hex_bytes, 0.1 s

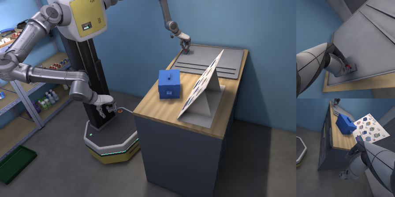R -287 743 835, 0 100 0, 86 0 51, 31, tips 13 18 134, 16 83 135, 7 47 80, -11 44 71. L 235 828 1679, 3 99 13, -98 0 17, 0, tips 17 -39 134, 18 -63 135, 7 -47 75, -11 -44 66. Base. Camera 1700, -7 62 78, 99 11 0

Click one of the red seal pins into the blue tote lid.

800800800800800800B3680080080080080080080080080080080080088F8147627F27EC804FFF8008008008008008008007FF7EA8007F17F1800800800
